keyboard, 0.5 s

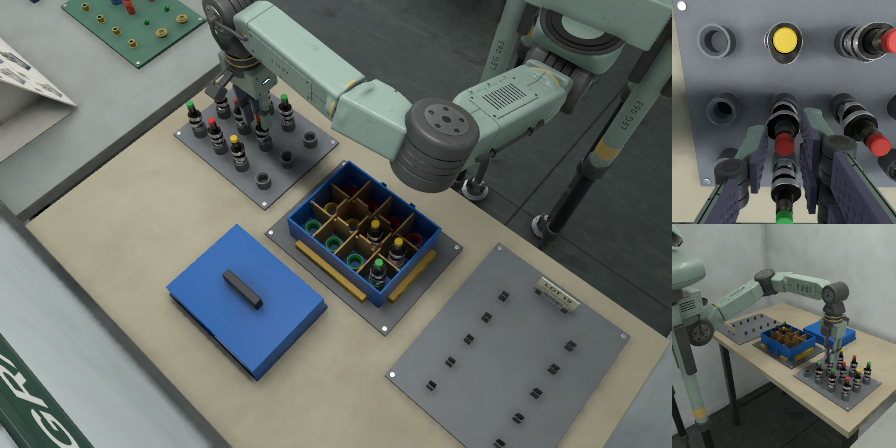R -161 795 658, 0 100 0, -74 0 68, 23. Base. Camera 890, -2 88 47, 100 2 0

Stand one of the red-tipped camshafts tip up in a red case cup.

> r7 s1 x23
